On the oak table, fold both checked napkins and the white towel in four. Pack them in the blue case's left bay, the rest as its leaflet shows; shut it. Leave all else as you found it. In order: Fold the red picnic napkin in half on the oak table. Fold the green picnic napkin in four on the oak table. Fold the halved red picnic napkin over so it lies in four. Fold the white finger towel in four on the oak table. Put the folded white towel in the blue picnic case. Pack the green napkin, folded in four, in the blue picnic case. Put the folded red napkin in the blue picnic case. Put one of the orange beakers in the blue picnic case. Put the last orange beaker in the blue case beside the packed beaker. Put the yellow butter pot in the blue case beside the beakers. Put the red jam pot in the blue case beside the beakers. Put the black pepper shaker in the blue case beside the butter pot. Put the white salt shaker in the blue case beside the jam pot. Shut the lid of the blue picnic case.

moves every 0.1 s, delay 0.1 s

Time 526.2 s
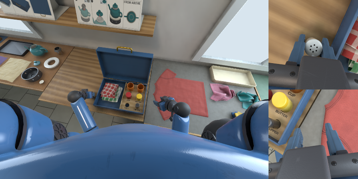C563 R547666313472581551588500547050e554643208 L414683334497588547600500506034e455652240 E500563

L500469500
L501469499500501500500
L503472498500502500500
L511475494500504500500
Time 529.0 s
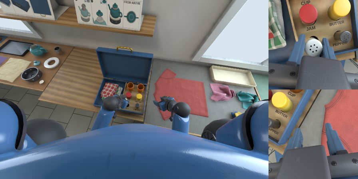C563 R547666313472581551588500547050e553643208 L490671314524588540585500448034e438649226 E500563

L501518499500501500500
L500510500
L500503500
hold
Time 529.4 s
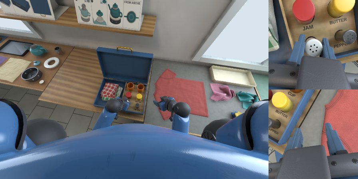C563 R547666313472581551588500547050e554643208 L491677313525588540585500447034e437648225 E500563

hold
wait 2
L500500499
L500502499500499500500
L500504499
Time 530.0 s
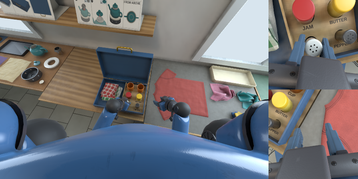C563 R547666313472581551588500547050e554643208 L491678313525588540585500448034e437648224 E500563

L500505499
L500505500
L500505500
L500504500
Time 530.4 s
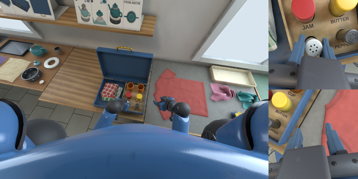C563 R547666313472581551588500547050e554643208 L491680313525588540585500448034e436648224 E500563

L500505500
L500505500
L500505500
L500505500
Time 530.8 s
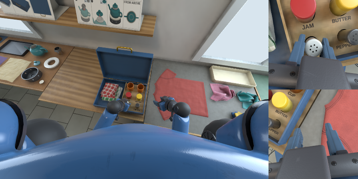C563 R547666313472581551588500547050e554643208 L491683313525588540585500448034e436648223 E500563

L500505500
L500505499
L500504499
L500503500
